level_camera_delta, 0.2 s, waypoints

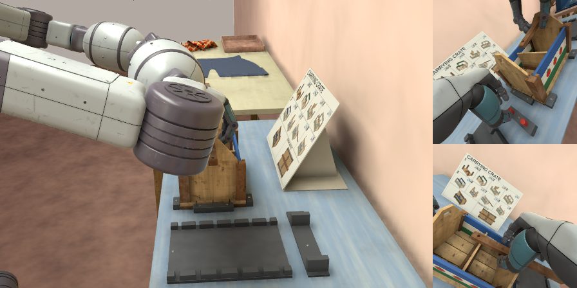R -27 455 1143, 6 100 0, 100 -6 5, 34, tips 21 30 153, 30 85 154, 6 85 154. L -60 538 1402, 6 100 -2, -89 6 46, 24, tips 22 -36 153, 30 -80 154, 6 -80 155. Base. Camera 623, -1 38 92, 100 3 0

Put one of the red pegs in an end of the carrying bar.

R500500500500501500492t500506500i500497500m500496500 L500499500500501500501t500500500i500500500m500500500 B500500500
